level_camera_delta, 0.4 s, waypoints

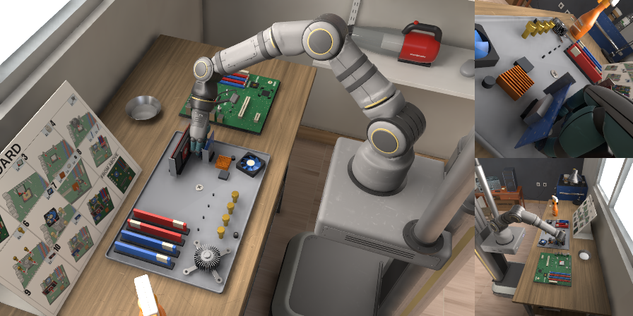R -69 910 811, 0 100 0, -30 0 -95, 11, tips 13 23 104, 13 56 105, 5 37 62. Base. Camera 926, 2 76 65, 100 -3 0

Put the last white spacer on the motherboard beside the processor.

R500501500500500500491t500506500i500494500m500500500 B500500500
